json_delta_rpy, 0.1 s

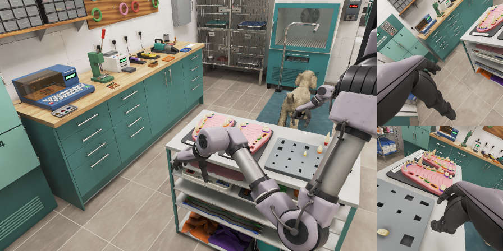R 424 -438 135, -10 24 -97, 98 19 -5, 27, tips 15 17 124, 23 76 125, 5 43 74, -11 40 66, -27 38 59. L 444 380 297, 0 0 -100, -100 0 0, 96, tips 15 12 123, 26 -105 124, 5 -106 125, -16 -106 122, -40 -102 103. Base. Camera -77 859 922, 64 -57 -52, -69 -72 -5

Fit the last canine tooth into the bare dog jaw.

{"right": {"position": {"x": -20.3, "y": -16.4, "z": -2.6}, "rotation": {"roll": 1.8, "pitch": 0.9, "yaw": -1.6}}}
